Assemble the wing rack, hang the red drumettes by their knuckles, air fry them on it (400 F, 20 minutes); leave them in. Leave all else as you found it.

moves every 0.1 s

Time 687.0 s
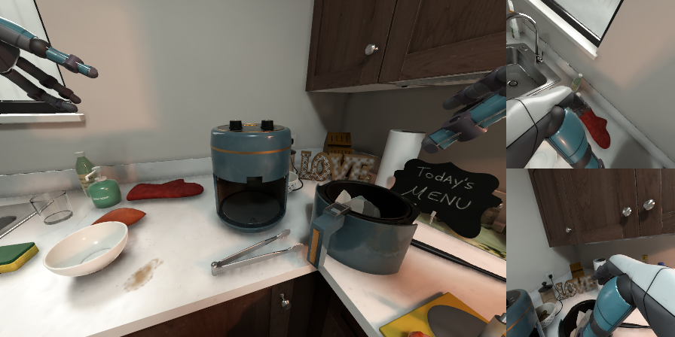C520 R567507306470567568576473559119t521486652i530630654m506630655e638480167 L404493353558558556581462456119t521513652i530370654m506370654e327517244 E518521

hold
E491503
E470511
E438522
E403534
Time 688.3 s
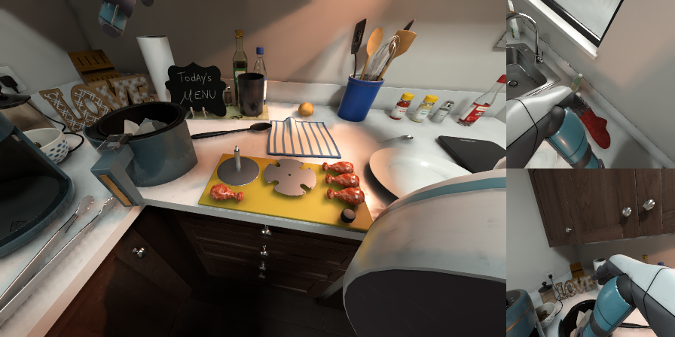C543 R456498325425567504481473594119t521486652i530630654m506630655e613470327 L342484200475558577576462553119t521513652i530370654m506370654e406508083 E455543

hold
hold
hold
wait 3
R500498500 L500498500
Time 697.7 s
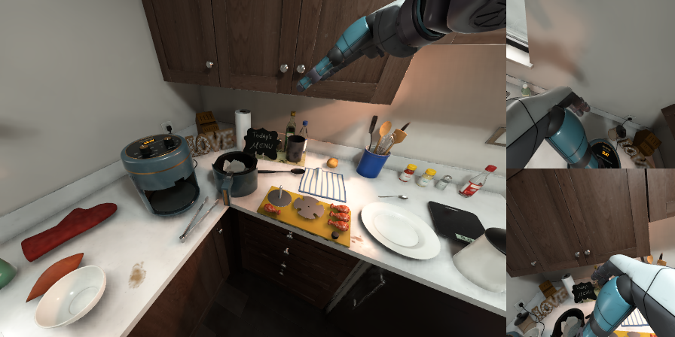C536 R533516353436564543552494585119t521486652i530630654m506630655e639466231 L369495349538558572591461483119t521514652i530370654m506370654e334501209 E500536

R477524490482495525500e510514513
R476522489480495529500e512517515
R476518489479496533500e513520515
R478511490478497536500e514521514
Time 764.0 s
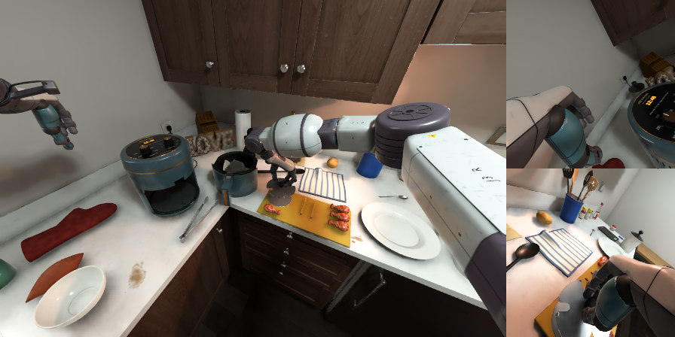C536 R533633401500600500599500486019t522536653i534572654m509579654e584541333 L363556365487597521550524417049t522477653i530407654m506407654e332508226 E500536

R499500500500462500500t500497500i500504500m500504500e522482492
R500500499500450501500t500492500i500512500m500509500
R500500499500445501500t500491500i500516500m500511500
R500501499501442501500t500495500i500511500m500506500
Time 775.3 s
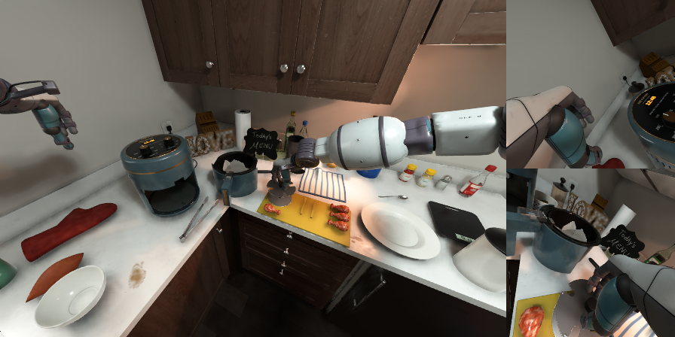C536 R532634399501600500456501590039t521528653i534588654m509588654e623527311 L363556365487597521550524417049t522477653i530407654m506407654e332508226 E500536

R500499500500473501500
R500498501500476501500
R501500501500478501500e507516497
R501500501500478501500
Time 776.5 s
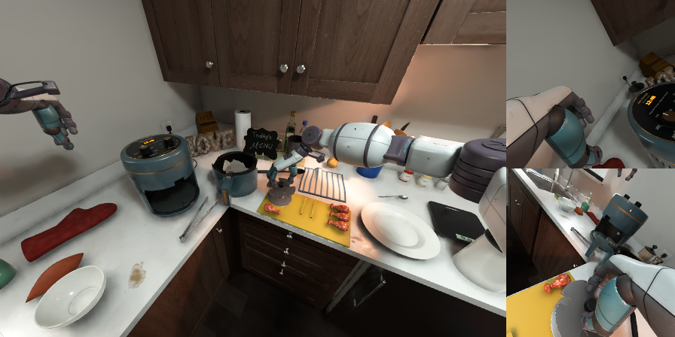C536 R533634399499600501401499489039t521528653i534588654m509588654e622552314 L363556365487597521550524417049t522477653i530407654m506407654e331508227 E500536

R500500501500446499500e448512531
R501501501500443498500
R501501501500441498500e435502532
R500501501500441498500
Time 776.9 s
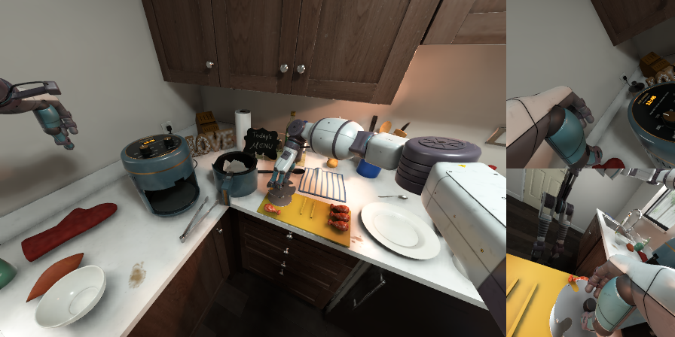C536 R533634399498600501438499422039t521528653i534588654m509588654e601556326 L363556365487597521550524417049t522477653i530407654m506407654e332508227 E500536

R500500502500441497500e438493524
R500499502500445497500
R501499502501450497500e460489513
R501499502501463497500
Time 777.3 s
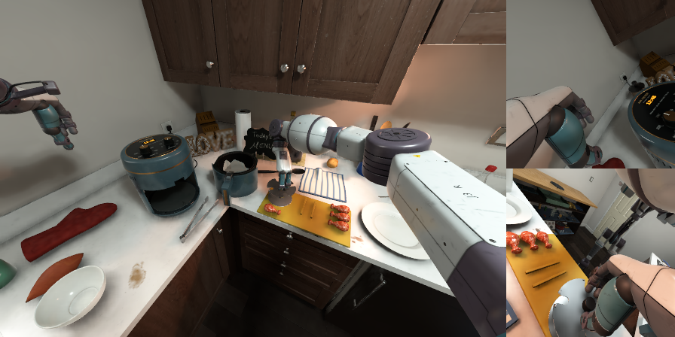C536 R534634399497600500505500400039t521528653i534588654m509588654e583554333 L363556365487597521550524417049t522477653i530407654m506407654e332508226 E500536

R501498501501481497500
hold
R502501501
R501500501500500499500
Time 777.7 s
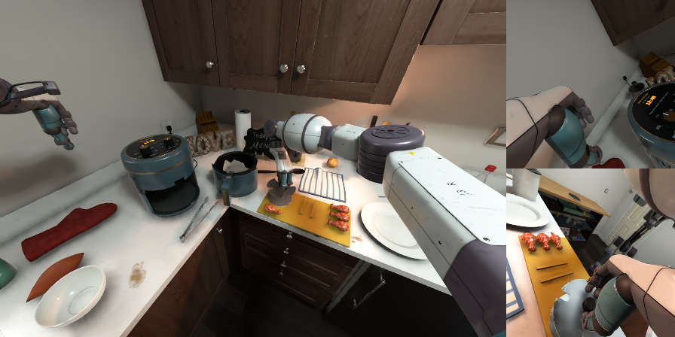C536 R534634400499600500515500401039t521528653i534588654m509588654e579553334 L363556365487597521550524417049t522477653i530407654m506407654e332508227 E500536

hold
R500500500t501502500i500499500m500499500
R501500502t501505500i500496500m500496500
R503500503
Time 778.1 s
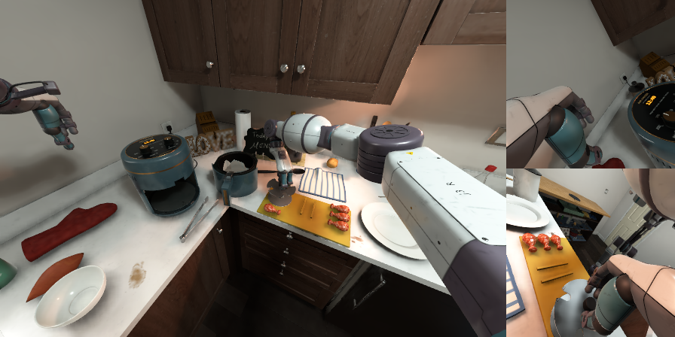C536 R534634400500600500515500401034t521531653i534585654m509586654e579553334 L363556365487597521550524417049t522477653i530407654m506407654e332508227 E500536

Ri500496500m500496500
R501501501500503500500t500503500i500496500m500496500
R500500500500517500500i500496500m500496500
R500500499500533500500t500503500i500496500m500496500e518505495
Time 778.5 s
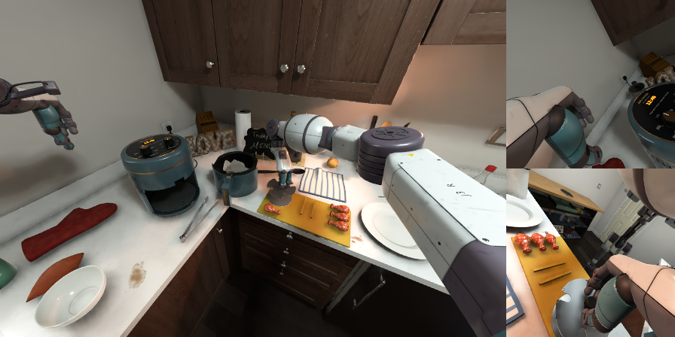C536 R534634401500600500501500400026t522534653i534581654m509581654e580554334 L363556365487597521550524417049t522477653i530407654m506407654e332508227 E500536

R501500499500547500500t500503500i500496500m500496500
R501500498500554500500t500503500i500496500m500496500e545504486
R501501498500558501500t500503500i500496500m500501500
R500500499500559501500t500499500i500496500e563501475
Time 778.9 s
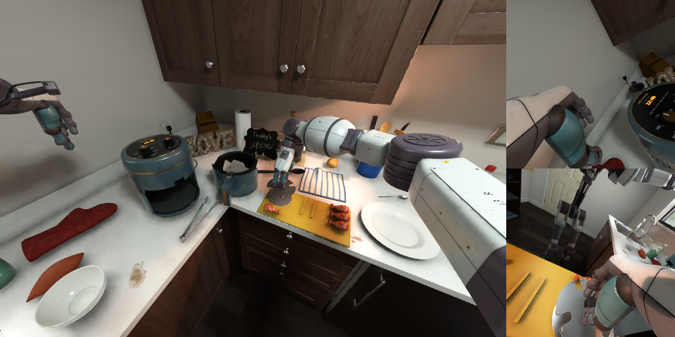C536 R534634400502600500433501426020t521537653i534576654m509580654e595556329 L363556365488597521550524417049t522477653i530407654m506407654e332508227 E500536

R499500499500560502500i500496500e564498470
R498499499500559502500t500499500i500501500
R498499500501555502500t501511498i499497499m500495499e555489468
R498501499501551502500t502522494i498492497m500490496
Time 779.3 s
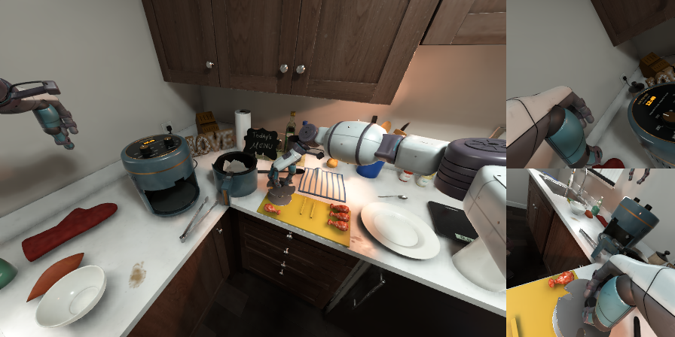C536 R533634400502600500400502495017t522539653i534573654m509579654e617553317 L363556365488597521550524417049t522477653i530407654m506407654e331508227 E500536

R498501499501545502500t503528490i498487495m499486494e535480477
R498500500501538502500i498489496m499487495
R499500501501533502500i498489496m499486495e513472489
R499500501501531501500t502525491
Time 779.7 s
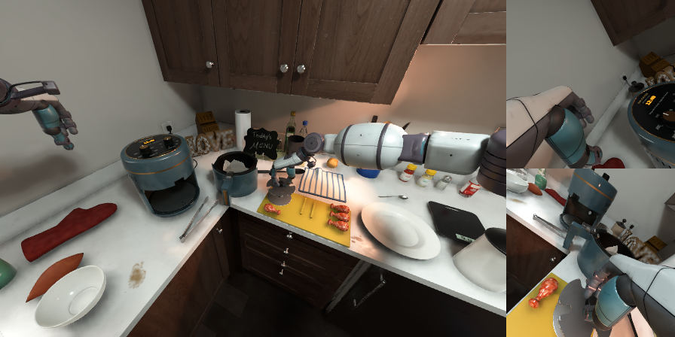C536 R533634400500600500411501545014t522541652i534572654m508579654e627544310 L363556365487597521550524417049t522477653i530407654m506407654e332508227 E500536

R500500501501529500500
R499500500500525500500
R499500500500523500500
R500501500500522500500e494479501
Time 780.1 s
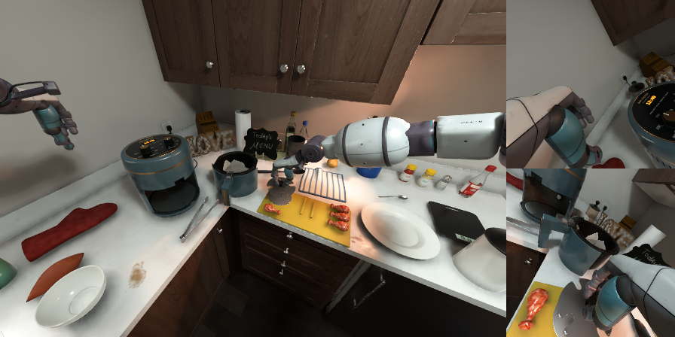C536 R533634400500600500432500573014t522541652i534572653m508579654e625530310 L363556365487597521550524417049t522477653i530407654m506407654e332508227 E500536

R500501500500522500500e500496499
R500501500500525500500e507517498
R500501501500530500500e510533498
R500501501500534500500e506537500
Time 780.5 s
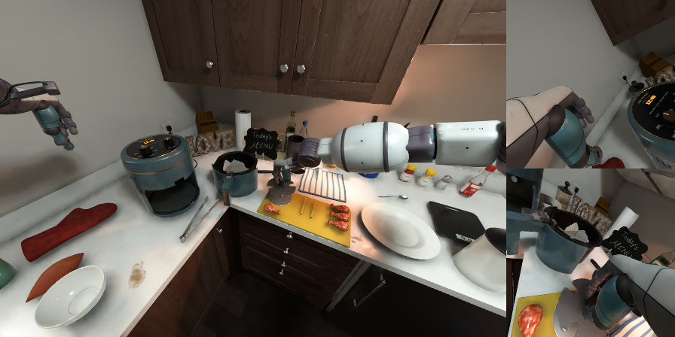C536 R532634400500600499462500593014t522541652i534572653m508579654e627534310 L363556365487597521550524417049t522477653i530407654m506407654e332508227 E500536

R501501502500537500500
R501501502500543499500
R500501501500550499500e472509521
R500501501500555499500
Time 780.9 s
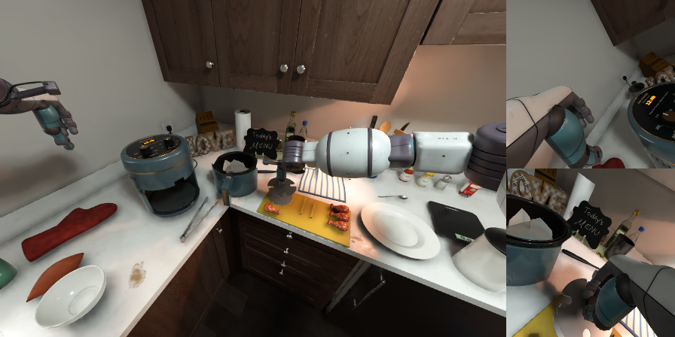C536 R533634401499600500523500597014t522541652i534572653m508579654e622542314 L363556365487597521550524417049t522477653i530407654m506407654e332508227 E500536

R500501501500558499500e454507530
R500501501499559499500
R501501500498559498500e448512528
R501501499498559499500
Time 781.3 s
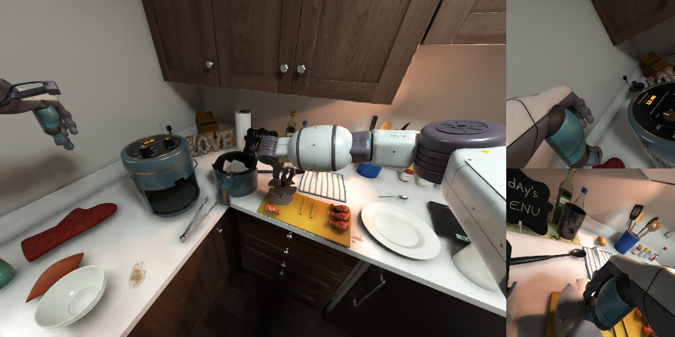C536 R533634402499600501586501551014t522541652i534571653m508579654e605546325 L363556365487597521550524417049t522477653i530407654m506407654e332508227 E500536

R501501499498558499500e451516520
R500501498498553499500e454500518
R500500498498545499500e457483515
R499500498499528499500t502524491m500485493e472484509
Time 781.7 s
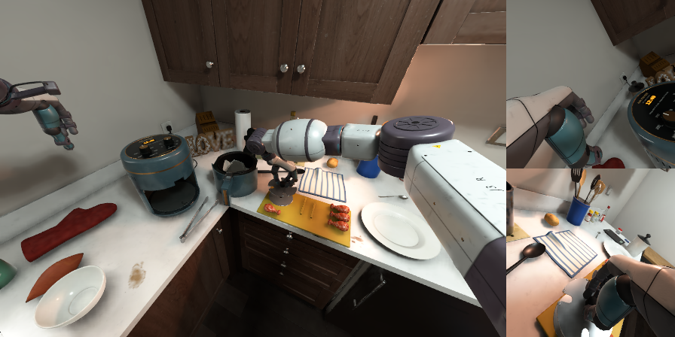C536 R534634402500600501599500484014t522541652i534571653m508579654e588547332 L363556365487597521550524417049t522477653i530407654m506407654e332508227 E500536

hold
hold
hold
hold
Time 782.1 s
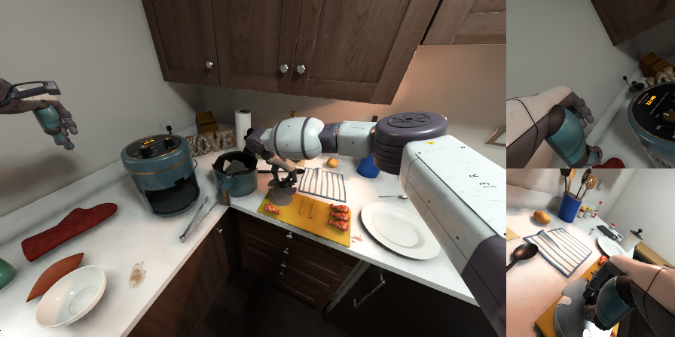C536 R534634402500600501598500480014t522541652i534571653m509579654e585545333 L363556365487597521550524417049t522477653i530407654m506407654e332508227 E500536

hold
hold
Rt501513496i499495498m500492497e498495501
R500499500t500499500i500499500m500499500
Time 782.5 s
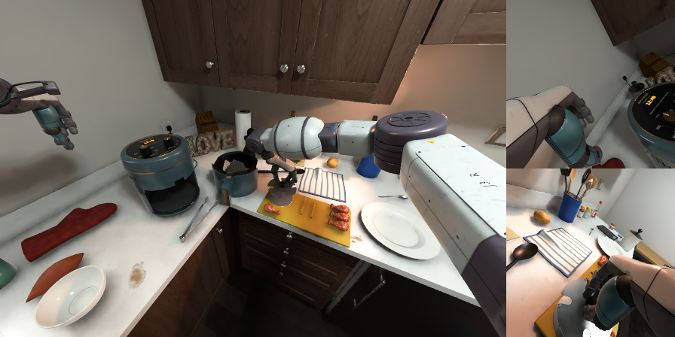C536 R534634402500600500598500481015t522540652i534572653m509580654e585545333 L363556365487597521550524417049t522477653i530407654m506407654e332508227 E500536

R500498500i500501500m500501500e496489501
R499498500500497500500e497488500
R499498500500483500500t500500499i500501500m500501500e506484497
R499500500500467500500t500499500i500501500
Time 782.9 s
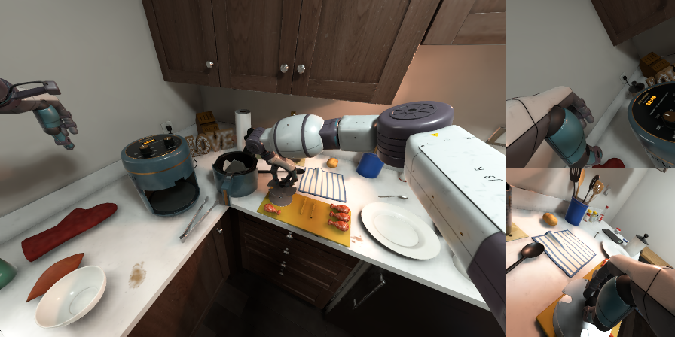C536 R534634402500600500600500495018t522538652i534573654m509581654e585540332 L363557365487597521550524417049t522477653i530407654m506407654e332508226 E500536

R500500500500453500500t500495500i500505500m500504500
R500500499500446500500t500490501i500512501m500510500
R500500499500443501500t500492501i500512501
R499501499500442501500m500504500e549487477
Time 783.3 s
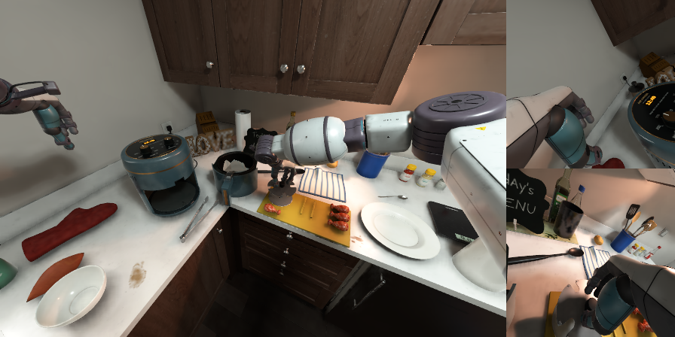C536 R533634402501600499577500564037t522530653i534585655m509591654e599535327 L363556365488597521550524417049t522477653i530407654m506407654e332508227 E500536

R499501499501441501500m500499500
R499500499501441501500t500499500i500501500m500497500e549491472
R500500499500444502500i500501500
R500499499500446502500e538494475
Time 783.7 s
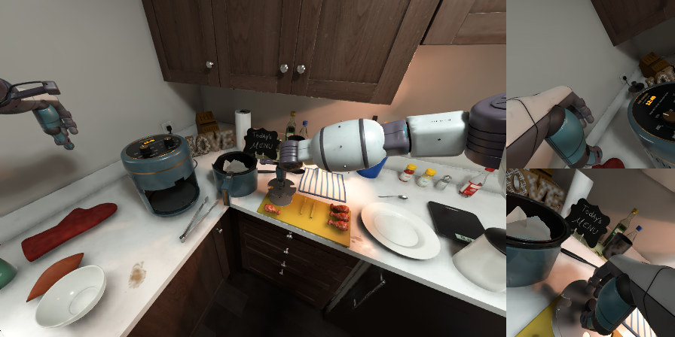C536 R532634401501600499508501600038t522529653i534587655m509588654e616531317 L363556365488597521550524417049t522477653i530407654m506407654e332508227 E500536

R501500499501454502500
R501499500501463502500e517492486
R501499500500469502500
R500498500499470501500
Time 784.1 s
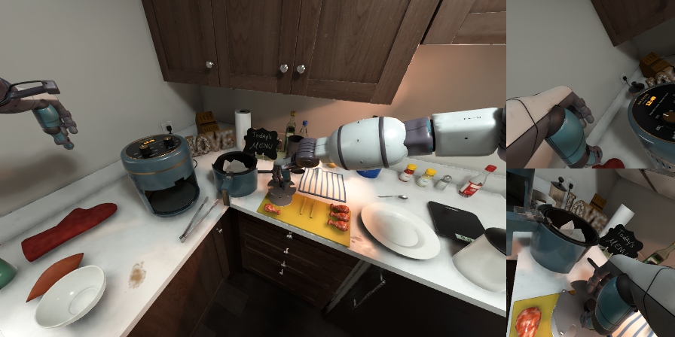C536 R532634400501600500458500591038t522529653i534587655m509588654e623528311 L363556365487597521550525417049t522477653i530407654m506407654e332508227 E500536

R500501499499473501500e499490499
R501500501500476501500
R501498502500478501500e508516497
R501500501500478501500
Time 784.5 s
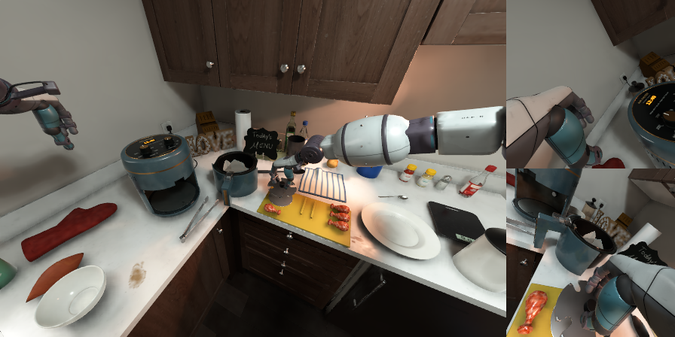C536 R533634400501600500430501571038t522529653i534587655m509588654e624527311 L363556365488597521550524417049t522477653i530407654m506407654e332508227 E500536

R502500500499478501500
R502501499500476501500
R501500499500473501500
R500500499500470501500
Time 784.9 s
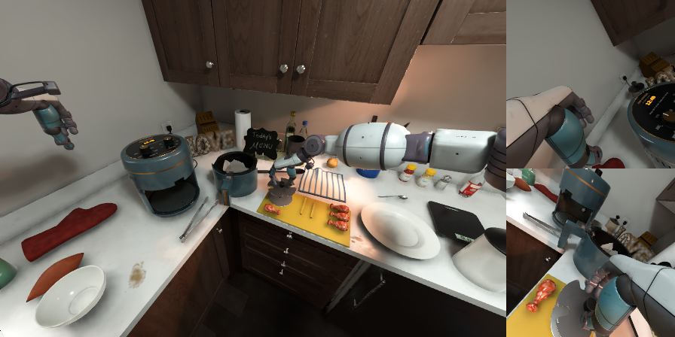C536 R533634400500600500410500543038t522529653i534587655m509588654e628542310 L363556365487597521550524417049t522477653i530407654m506407654e332508227 E500536

R500500500500468500500e490528509
R500500500500463500500
R501500500500457500500e471521521
R501501500500451499500
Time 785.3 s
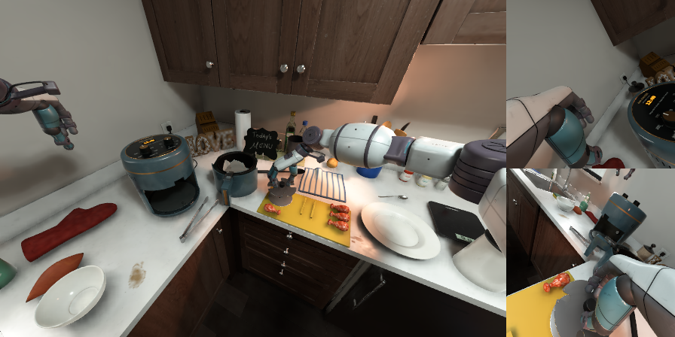C536 R533634399499600501400499491038t522529653i534587655m509588654e622552314 L363556365487597521550524417049t522477653i530407654m506407654e332508227 E500536

R501500501500446499500e448511531
R500501501500443499500
R500500502500442498500e435502532
R500501501500441497500
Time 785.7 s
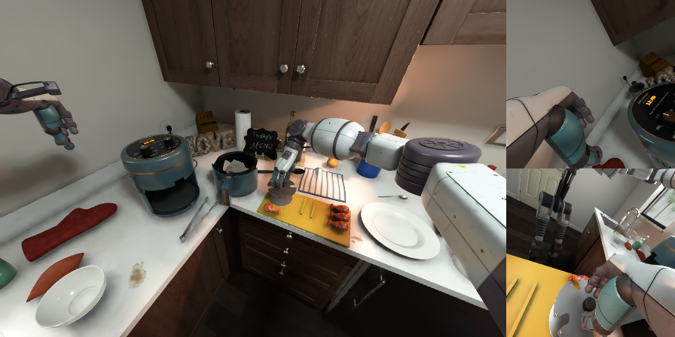C536 R534634400498600501436499424038t522529653i534587655m509588654e602557326 L363556365487597521550524417049t522477653i530407654m506407654e332508227 E500536

R501500502500441497500e437493524
R501499502500444497500
R501498502501449497500
R501500501501461497500e473491507
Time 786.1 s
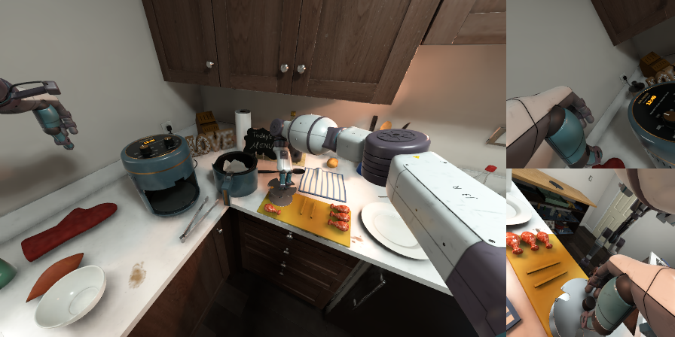C536 R534634400497600500504500400038t522529653i534587655m509588654e582555333 L363556365487597521550524417049t522477653i530407654m506407654e332508227 E500536

R501500501500479497500
hold
hold
hold
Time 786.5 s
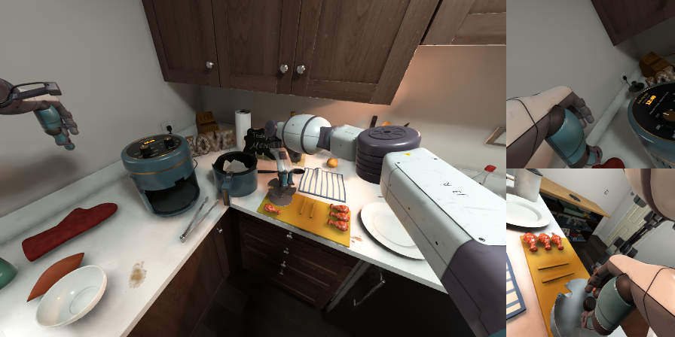C536 R534635401499600499515499401038t522529653i534587655m509588654e578554334 L363557365487597521550524417049t522477653i530407654m506407654e332508227 E500536

hold
hold
R501500500t500503500i500496500m500497500
R502500501t500505500i500495500m500495500
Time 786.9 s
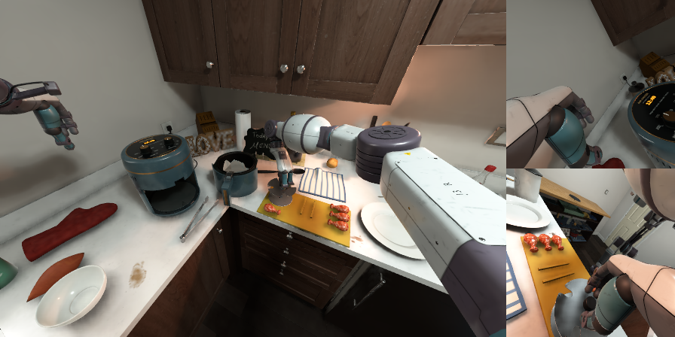C536 R535634401500600499515499401035t522530653i534585655m509586654e578553335 L363557365487597521550524417049t522477653i530407654m506407654e332508227 E500536

Ri500494500m500495500
R501500500501503500500t500504500i500494500m500495500
R500500499501517500500t500504500i500494500m500495500
R501500499500533500500i500494500m500495500e519506496
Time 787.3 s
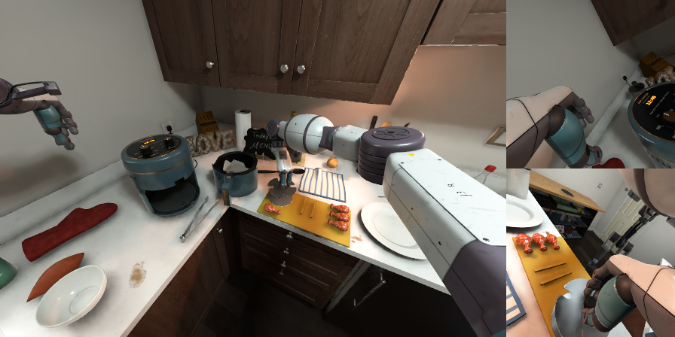C536 R535634401500600501501501400023t522535653i534578655m509580654e580554334 L363557365488597521550524417049t522477653i530407654m506407654e332508227 E500536

R501501499499547500500t500504500i500494500m500495500
R501501499499555501500t500504500i500494500m501500500e545506486
R500500499500559501500t500501500i499499500m500499500
R500500499500559501500t501510497i498495498m500494498e563501474
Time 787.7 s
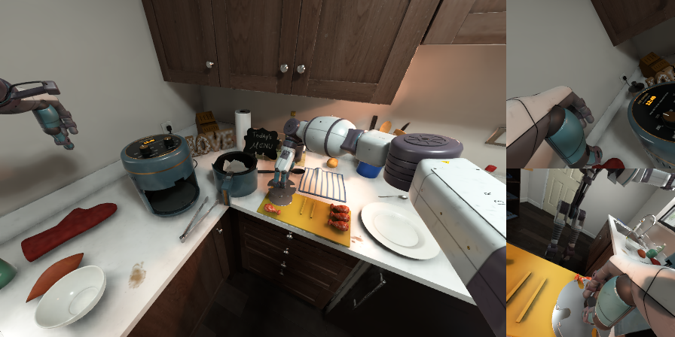C536 R535634400502600500433501426019t521537653i534574655m509579655e595556329 L363556365488597521550524417049t522477653i530407654m506407654e332508226 E500536

R499501499500559502500t502521493i498491496m499488495
R499500499500558502500t503528490i498487495m499485494e563494467
R499500500501555502500
R498500500501552502500i498487496m499485494e545483470
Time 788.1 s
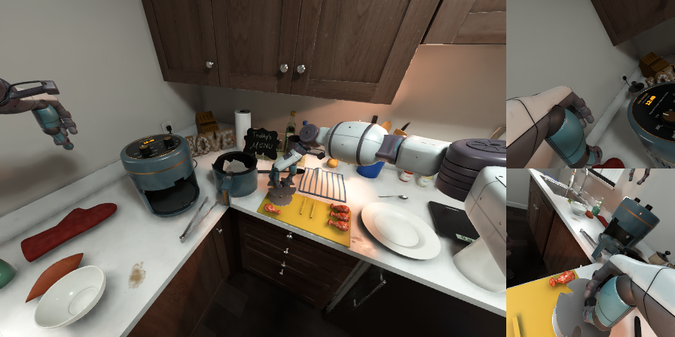C536 R534634400502600500400502494015t522539653i534572654m509577654e618553317 L363556365488597521550524417049t522477653i530407654m506407654e331508226 E500536

R499500500501546502500t503527491
R499500500501539502500e523476483
R499501501501534501500
R499501501501532501500
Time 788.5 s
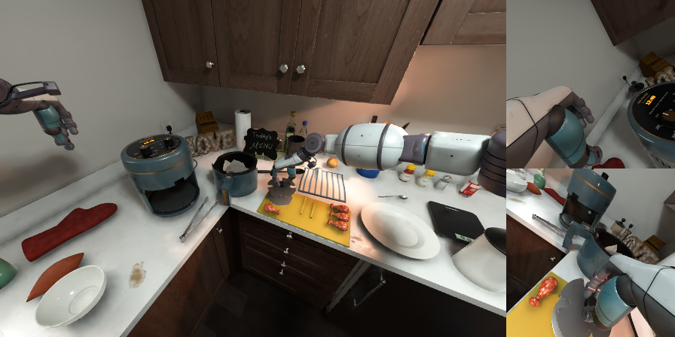C536 R534634400501600500411501546015t522539653i534572655m509577655e627544310 L363556365487597521550524417049t522477653i530407654m506407654e332508227 E500536

R499501501501529500500e499464498
R499501501500525500500
R499501501500523500500
R500501501500523500500e495482501
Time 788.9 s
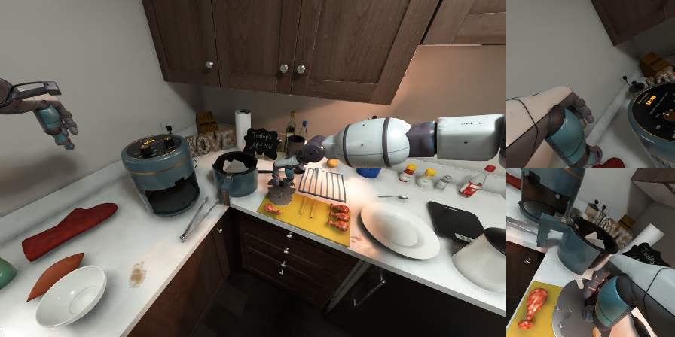C536 R533635401500600499433500574015t522539653i534572655m509577655e626531310 L363556365487597521550524417049t522477653i530407654m506407654e332508227 E500536

R500502500500523500500e502500499
R500502500500526500500e508521497
R500502501500530500500e509535498
R501502501500534499500e504535501
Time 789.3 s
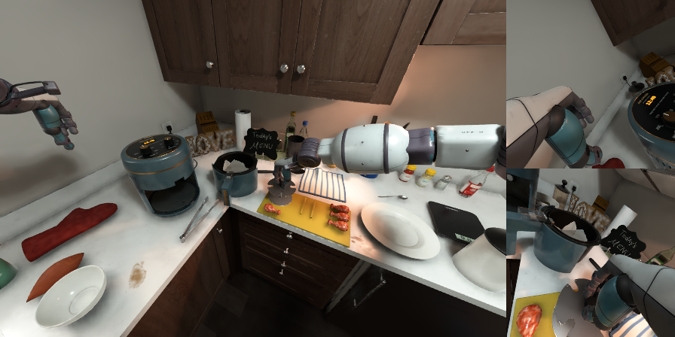C536 R533634401499600499464500593015t522539653i534572655m509577655e628536309 L363556365487597521550524417049t522477653i530407654m506407654e332508227 E500536

R501502502500538499500
R501502502500545499500
R500502502500551499500e470509522
R501502502500556499500
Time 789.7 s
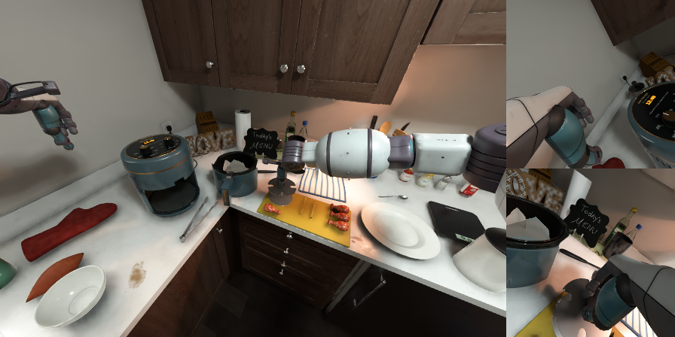C536 R533634401498600500527501596015t522539653i534571655m509577655e623544314 L363556365487597521550524417049t522477653i530407654m506407654e332508227 E500536

R501502502500558498500e453508530
R501502501499559498500
R501502500499559498500e448513528
R501502499498559499500
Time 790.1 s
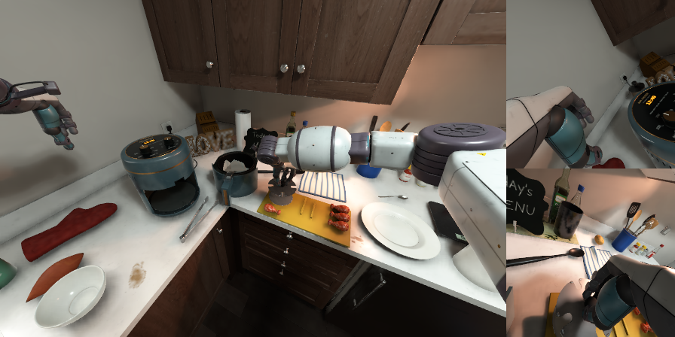C536 R534634402498600501588501547015t522539653i534572655m509577655e605548325 L363556365487597521550524417049t522477653i530407654m506407654e332508227 E500536

R501502499498557499500e451513520
R501502498498552499500e454496517
R501501498498542498500e460482514
R500501498498524499500
